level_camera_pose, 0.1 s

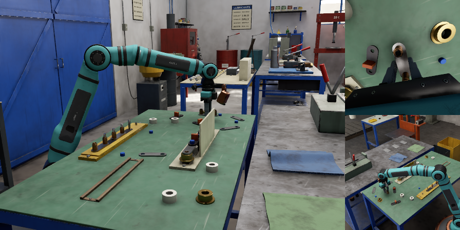R 178 391 1624, 0 100 0, 41 0 91, 31. Base. Camera 429, 0 24 97, 100 2 0
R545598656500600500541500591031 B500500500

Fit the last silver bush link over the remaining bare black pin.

R532592651500600500558500581022
